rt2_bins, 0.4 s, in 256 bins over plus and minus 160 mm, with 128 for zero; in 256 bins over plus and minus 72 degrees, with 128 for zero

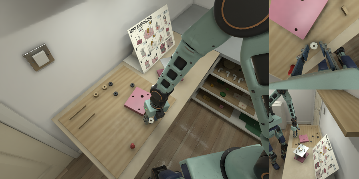R 327 186 33, -1 0 -100, 18 -98 0, 46. Base. Camera 68 356 743, 54 -14 -83, -18 -98 4

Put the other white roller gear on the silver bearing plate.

0 128 128 127 128 128 128 245 128 128 128
